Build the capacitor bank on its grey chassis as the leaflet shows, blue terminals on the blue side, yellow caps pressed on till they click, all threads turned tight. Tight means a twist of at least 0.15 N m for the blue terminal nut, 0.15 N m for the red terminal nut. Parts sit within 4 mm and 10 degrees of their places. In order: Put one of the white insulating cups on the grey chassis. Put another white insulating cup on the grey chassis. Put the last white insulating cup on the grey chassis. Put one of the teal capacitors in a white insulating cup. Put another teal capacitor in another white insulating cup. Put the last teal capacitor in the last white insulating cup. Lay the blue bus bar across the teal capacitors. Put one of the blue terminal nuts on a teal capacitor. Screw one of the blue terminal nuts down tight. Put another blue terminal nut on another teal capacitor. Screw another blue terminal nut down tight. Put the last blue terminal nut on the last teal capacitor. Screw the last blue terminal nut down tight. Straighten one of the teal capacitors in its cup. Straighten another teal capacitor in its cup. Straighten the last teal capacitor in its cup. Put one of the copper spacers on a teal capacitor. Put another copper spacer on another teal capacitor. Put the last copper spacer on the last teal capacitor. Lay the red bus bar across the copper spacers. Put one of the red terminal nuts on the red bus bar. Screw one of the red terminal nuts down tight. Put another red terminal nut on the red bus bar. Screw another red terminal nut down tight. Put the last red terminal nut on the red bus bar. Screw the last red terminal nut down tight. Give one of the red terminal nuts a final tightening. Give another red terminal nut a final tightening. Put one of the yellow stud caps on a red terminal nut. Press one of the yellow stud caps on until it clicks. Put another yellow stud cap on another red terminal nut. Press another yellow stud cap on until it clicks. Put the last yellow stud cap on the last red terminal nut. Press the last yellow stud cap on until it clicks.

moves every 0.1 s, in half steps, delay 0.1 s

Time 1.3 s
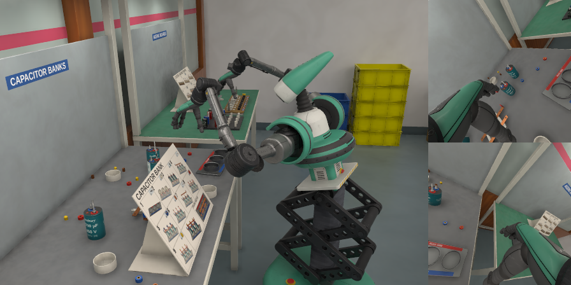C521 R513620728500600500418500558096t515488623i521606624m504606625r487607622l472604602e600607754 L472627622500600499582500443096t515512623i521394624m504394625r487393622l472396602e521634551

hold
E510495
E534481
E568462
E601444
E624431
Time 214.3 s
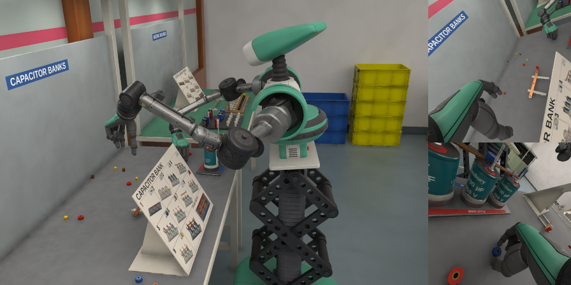C521 R459694698500600500542500409014t515526624i515568625m506543574r490540566l479539560e519610720 L428612532500600500565500424073t515497625i524409626m506409625r490460566l479461559e514602501

Rt500504500i500495500
Rt500504500i500495500
Rt500504500i500495500
Rt500502499i500496499
Rt501507498i501493498m500500498r500500498l500500498
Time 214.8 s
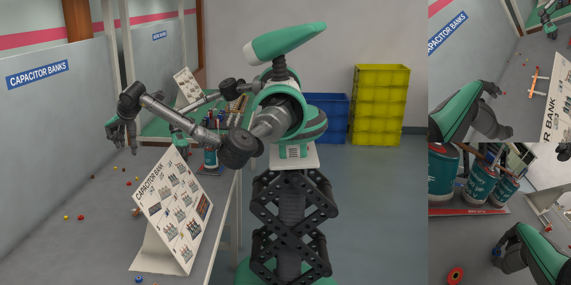C521 R459694698500600500542500409008t515530625i515563626m506543574r490540566l479539560e519610720 L428612532500600500565500424073t515497625i524409626m506409626r490460566l479461559e514602501

Rt501511496i502489496m500500497r500500497l501500497
Rt501511497m500500497
Rt501512497i502489497m500500497r500500497l501501497
Rm500500497r500500497
Rm500500497l500500498
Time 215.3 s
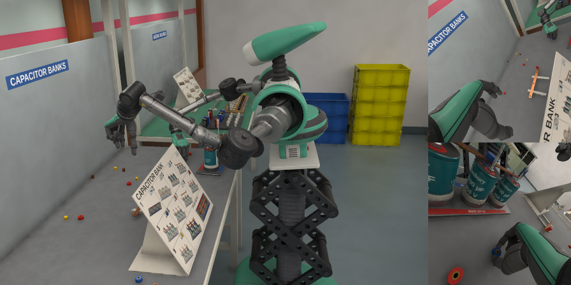C521 R459694698500600500542500409007t515530624i516562625m506543570r490540562l479539556e519610720 L428612532500600500565500424073t515497625i524409626m506409626r490460566l479461559e514602501

Rm500500497r500500497l500500498
hold
Ri501488496m500500497r500501497l500501498
R500486500
R500462500e503474510
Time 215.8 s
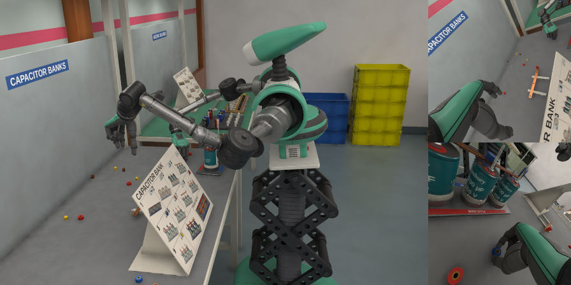C521 R459694698500600500542500409007t515531624i515562625m507544565r491541558l479540553e519610721 L428612532500600500565500424073t515497625i524409626m506409626r490460566l479461559e514602501

R504432502m500501498r499501499l500501499
R514410501
R529402507
R543402511r500501499e551448546
R558408514
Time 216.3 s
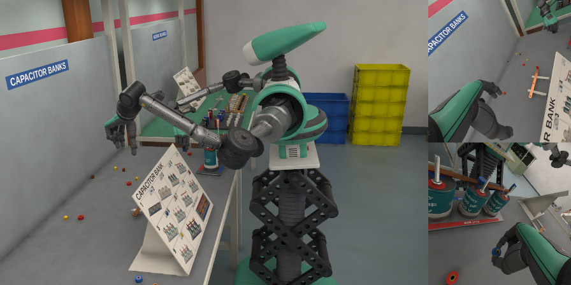C521 R462675699499600500542501409007t515531624i515562625m507545563r490542557l478541551e528598730 L428612531500600500565500424073t515497625i524409626m506409626r490460566l479461559e514602501

R571416516
R582426520
R587436523
R593444524
R596450524
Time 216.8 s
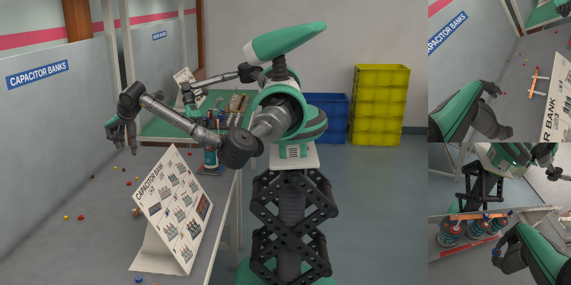C521 R479657703499600500541501409007t515531624i515562625m507545563r490542556l478541551e545592739 L428612532500600500565500424073t515497625i524409626m506409625r490460566l479461559e514602501

R600460523
R602474524
R592496522
R572520518
R547538513
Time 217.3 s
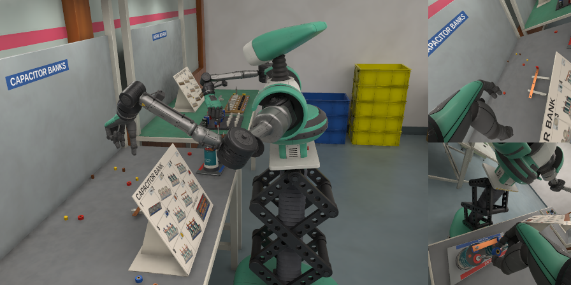C521 R505649710499600500541500409007t515531624i515562625m507545563r490542556l478541551e574596744 L428612532500600500565500424073t515497625i524409626m506409626r490460566l479461559e514602501

R522546508
R507540502
hold
hold
hold
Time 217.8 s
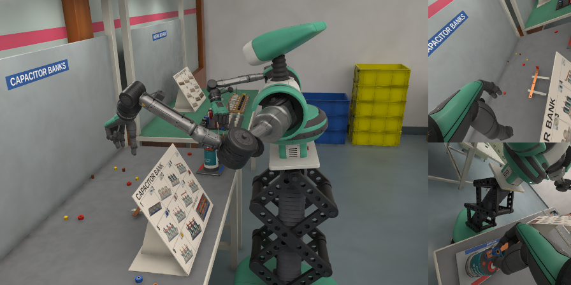C521 R510657711500600500542500409007t515531624i515562625m507545563r490542556l478541551e576597744 L428612532500600500565500424073t515497625i524409626m506409626r490460566l479461559e514602501

R500500500
R500502500
R500506500
R502506499
R502508499
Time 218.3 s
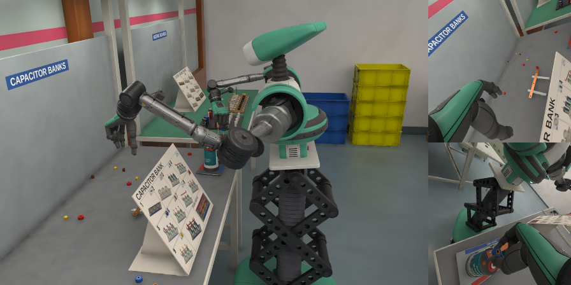C521 R510658711500600500542500409007t515531624i515562625m507545563r490542556l478541551e576597744 L428612532500600500565500424073t515497625i524409626m506409625r490460566l479461559e514602501

R502508499
R500510500
R500510500
R500510500
R500510500
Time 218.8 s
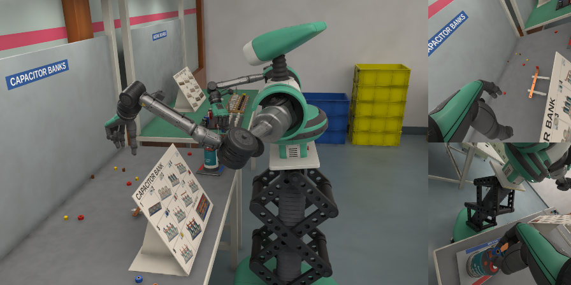C521 R510660711500600500542500409007t515531624i515562625m507545563r490542556l478541551e576597744 L428612532500600500565500424073t515497625i524409626m506409626r490460566l479461559e514602501

R500510500
R502508499
R502508499
hold
R501502502
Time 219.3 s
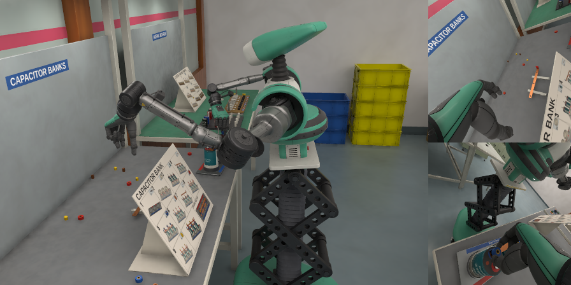C521 R510663710500600500542500409007t515531624i515562625m507545563r490542556l478541551e576598744 L428612532500600500565500424073t515497625i524409626m506409626r490460566l479461559e514602501

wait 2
Rt500509498i501492498
Rt500503499i500497499
Rt500499500i500501500
Rt500499500i500501500
Rt500498500i500501500
Rt501498500i500502500
Rt501497500i500503500
Rt500498500m500500501r500500501l500500501
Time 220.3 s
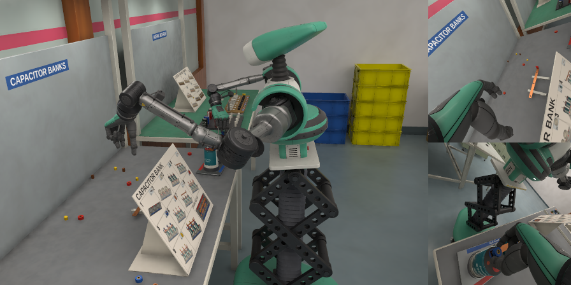C521 R510663711500600500542500409012t515528624i515565626m507545563r490542556l478541551e576598744 L428612532500600500565500424073t515497625i524409626m506409626r490460566l479461559e514602501

Rt500499500m500500504r500500503
Rm500500506r500499503l500498505
Rr500498507l500499503
R500498500l501498504
R498496501m500500502r500500503l501499503
Rm500500502r500500502l501499503
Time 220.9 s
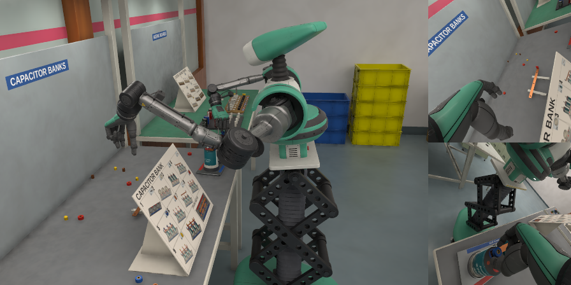C521 R510663711500600500542500409014t515526624i515567626m507544569r490540564l479539556e576598744 L428612532500600500565500424073t515497625i524409626m506409626r490460566l479461559e514602501

R500498500m500500502r500500502
Rm500500502l500500502
Rm499500502
Rm499500502
Rm500500502
Rt500503500i500496500m500499502
Rt500505500i500494500
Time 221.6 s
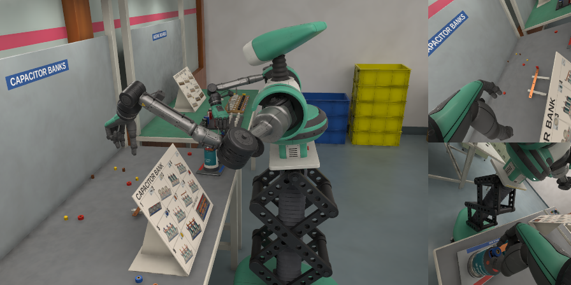C521 R510663711500600500542500409013t515527624i515566626m506544574r490540566l479539560e576598744 L428612532500600500565500424073t515497625i524409626m506409626r490460566l479461559e514602501

Ri500494500
Rt500504500i500498500
Rt500502500i501495499
Rt500506498i501491497m500500498r500500499l500500498
Rt501510497i502487496m500500497r500500497l501500497
Rt501511497m500500497
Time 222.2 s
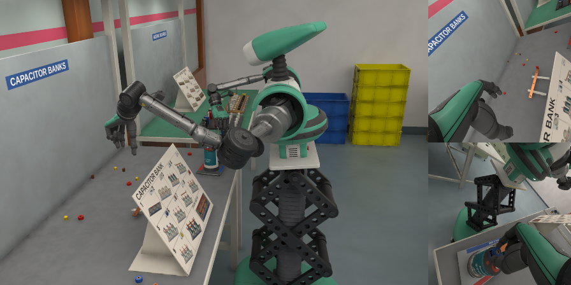C521 R510662711500600500542500409007t515530624i515562626m506543573r490540565l479539559e576598744 L428612532500600500565500424073t515497625i524409626m506409626r490460566l479461559e514602501

Rt501511497m500500497r500500497l501501497
Rm500500497r500500497
Rm500500497r500500497l500500498
Rm500500497r500500497l500500498
hold
Rm500500497r500501497l500501498
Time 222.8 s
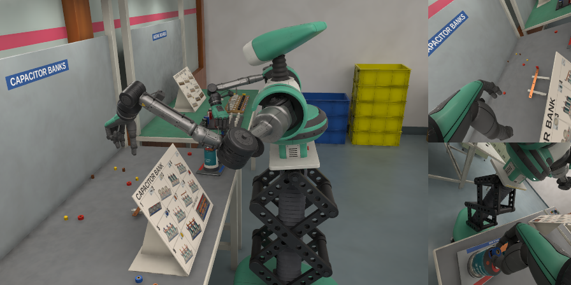C521 R510663711500600500542500409007t515530624i516562626m506544568r490540560l479540554e576598744 L428612532500600500565500424073t515497625i524409626m506409626r490460566l479461559e514602501

hold
Rm500500497l500501498
Rm500501498r499501499
hold
hold
Rm500501499r500501499l500501500
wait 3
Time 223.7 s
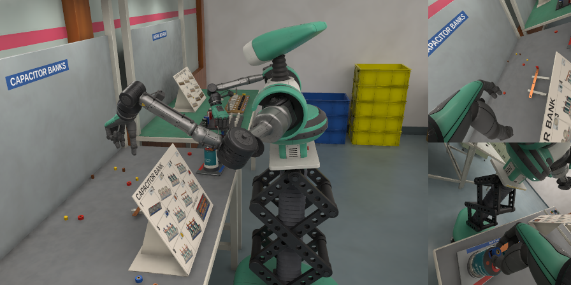C521 R510663711500600500542500409008t515530624i516562626m506545563r490543556l478542551e576598744 L428612532500600500565500424073t515497625i524409626m506409625r490460566l479461559e514602501

Rt501506498i501494498m500500501r500500501l500500501
Rt500496500i500504500m500500502r500499502l500499502
Rt498495500i501505500m500500503r500499503
Rt493497500i506502500l501499502
Rt489502500i511498500m500499502r500500502
Rt487506500i512494500m500499502l501500501
Rt492508500i508493500m500500502r500500501l500500501
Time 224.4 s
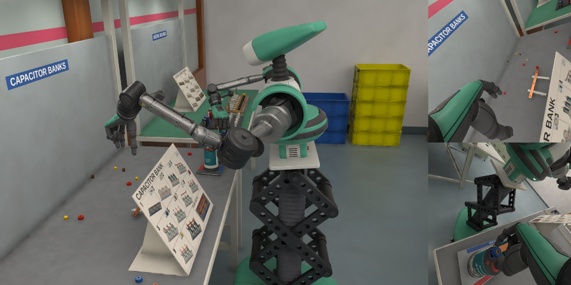C521 R510663711500600500542500409011t506528624i525564626m506545566r490541560l478541554e576598744 L428612532500600500565500424073t515497625i524409626m506409626r490460566l479461559e514602501

Rt499509500i501492499r500500501l500500501
Rt506511499i495489498m500500501l500500501
Rt509513498i493488496m500500501r500500501
Rt510508499i495492497
hold
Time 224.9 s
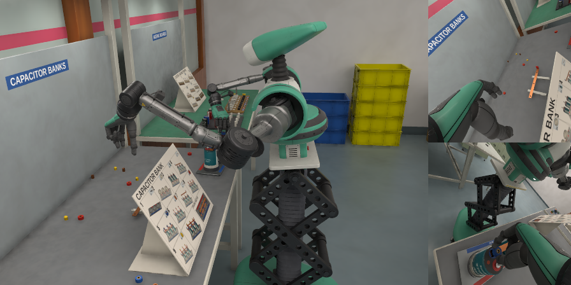C521 R510663711500600500541500409000t504536625i527556625m506545568r490542561l478541555e576598744 L428612532500600500565500424073t515497625i524409626m506409626r490460566l479461559e514602501

Rt510508498i495493497
Rt511509497m500500501l501500501
Ri494492496r500500501
Rt511511496i495491496
Rt510512496i495490496
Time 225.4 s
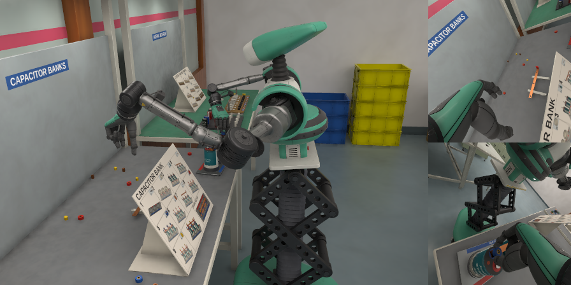C521 R510663711500600500542500409005t509532625i521559626m506545569r490542562l479541556e576598744 L428612532500600500565500424073t515497625i524409626m506409626r490460566l479461559e514602501

Rt509513496
hold
Rt501499499i498502500
Rt500495499i499505500
Rt499495500i499505500
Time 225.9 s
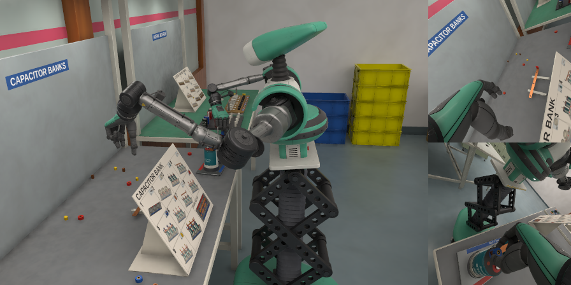C521 R510663711500600500542500409008t517530624i516563626m506545570r490542562l479541556e576598744 L428612532500600500565500424073t515497625i524409626m506409626r490460566l479461559e514602501

Rt495497500i503503500
Rt489500500i509499500
Rt486505500i513495500
Rt488507500i512493500
Rt495508500i504493499
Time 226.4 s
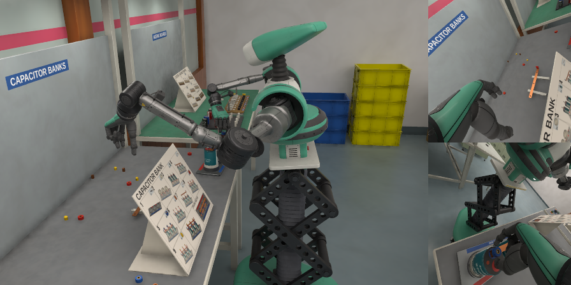C521 R510663711500600500542500409010t504529624i527563626m506545570r490542562l479541556e576598744 L428612532500600500565500424073t515497625i524409626m506409626r490460566l479461559e514602501

Rt503510499i497490498
Rt508512498i493488496
Rt511509499i495491498
hold
Ri496492497
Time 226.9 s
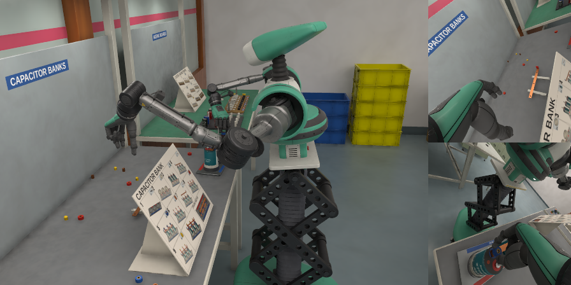C521 R510662711500600500542500409001t506535625i527556626m506545570r490542562l479541556e576598744 L428612532500600500565500424073t515497625i524409626m506409625r490460566l479461559e514602501

Rt509508498i494492496
Rt510509497i494492496
Rt511510496i494491496
Rt511511496i495490496
Rt510513496i496490496
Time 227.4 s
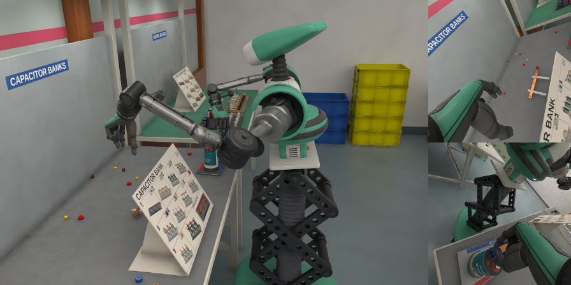C521 R510663711500600500542500409006t511531625i521560626m506545570r490542562l479541556e576598744 L428612532500600500565500424073t515497625i524409626m506409626r490460566l479461559e514602501

hold
Rt502500499i498501500
Rt500497499i498503500
Rt500495500i498505500
Rt498496500i501504500
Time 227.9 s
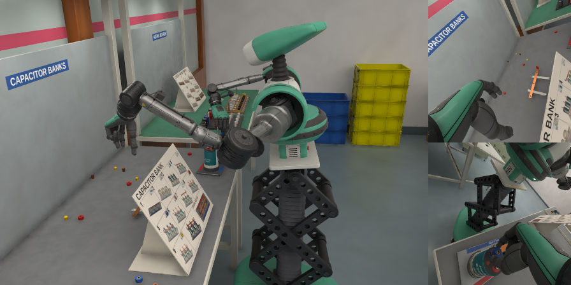C521 R510663711500600500542500409010t517529624i515564626m506545570r490542562l479541556e576598744 L428612532500600500565500424073t515497625i524409626m506409626r490460566l479461559e514602501

Rt492499500i507501500
Rt486503500i512497500
Rt486507500i513493500
Rt492508499i507493499
Rt501510499i500491498
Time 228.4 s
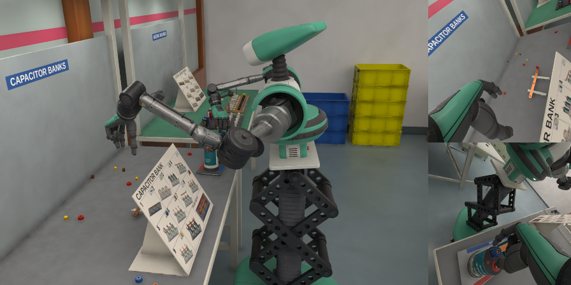C521 R510663711500600500542500409006t502532625i530560626m506545570r490542562l479541556e576598744 L428612532500600500565500424073t515497625i524409626m506409626r490460566l479461559e514602501

Rt506512499i494489497
Rt509512498i494488496
Rt510508499i495492498
hold
Rt510508498i495492497
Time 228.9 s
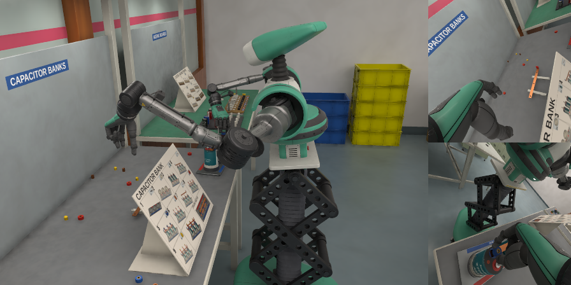C521 R510662711500600500542500409001t505535625i526556626m506545570r490542562l479541556e576598744 L428612532500600500565500424073t515497625i524409626m506409626r490460566l479461559e514602501

Rt510509497i494492496
Rt510510497
Rt511511496i495491496
Ri496490496
Rt509513496i497489496
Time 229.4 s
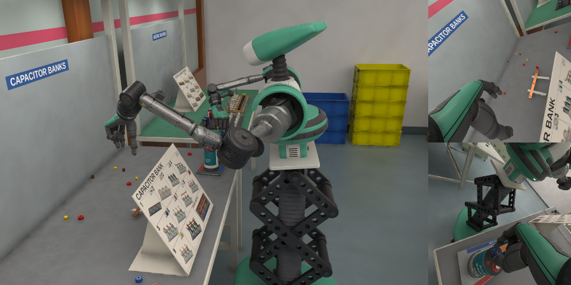C521 R510663711500600500542500409006t514531625i519561626m506545570r490542562l479541556e576598744 L428612532500600500565500424073t515497625i524409626m506409626r490460566l479461559e514602501

hold
Rt501498500i498502500
Rt500495499i499505500
Rt498495500
Rt494497500i504502500
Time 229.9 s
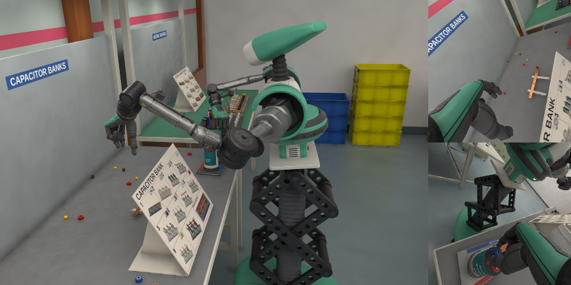C521 R510663711500600500542500409013t517527624i516565626m506545570r490542562l479541556e576598744 L428612532500600500565500424073t515497625i524409626m506409626r490460566l479461559e514602501

Rt488501500i510499500
Rt486506500i513495500
Rt489508500i510493500
Rt497509499i503492499
Rt504511499i496489498
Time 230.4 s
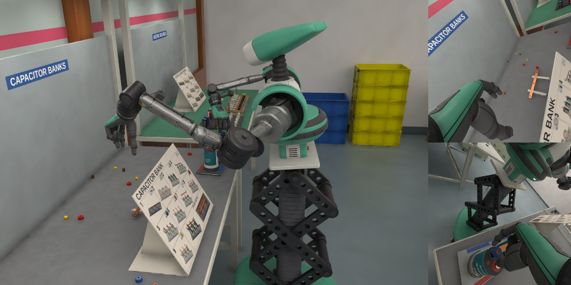C521 R510663711500600500542500409005t502532625i530560626m506545570r490542562l479541556e576598744 L428612532500600500565500424073t515497625i524409626m506409626r490460566l479461559e514602501

Rt508512498i493488496
Rt510508499i495492497
hold
Rt510508498i496493497
Rt510509497i495492496
